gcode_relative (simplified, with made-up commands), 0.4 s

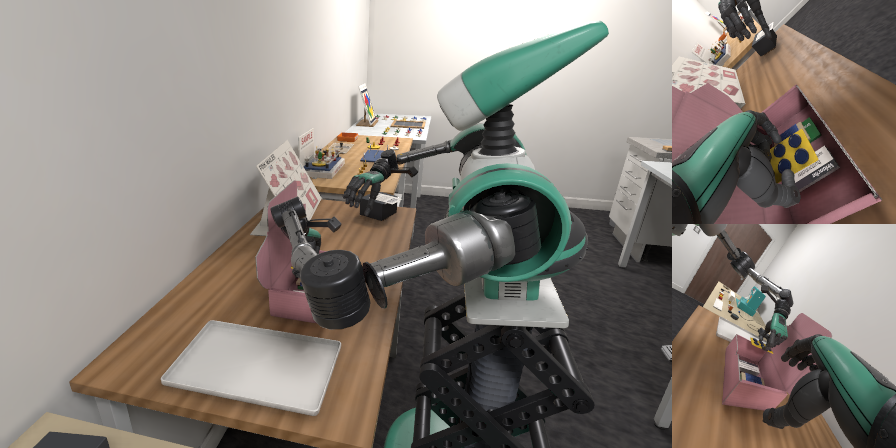R 371 -290 971, 20 54 -82, 30 76 58, 73, tips 15 3 125, 21 90 126, 4 91 126, -12 91 122, -28 93 108. L 455 -27 895, 0 -1 -100, 2 100 -1, 26, tips 16 -19 107, 16 -75 108, 6 -45 62, -10 -43 55, -22 -42 51. Base. Camera 170 890 1437, 21 -89 -40, -97 -24 1

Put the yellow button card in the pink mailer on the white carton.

T1 G91 G1 X0.0 Y0.0 Z0.0 A0.0 B0.0 C0.0 S72.9
T2 G91 G1 X3.0 Y-0.6 Z-59.1 A0.0 B0.0 C0.0 S11.1
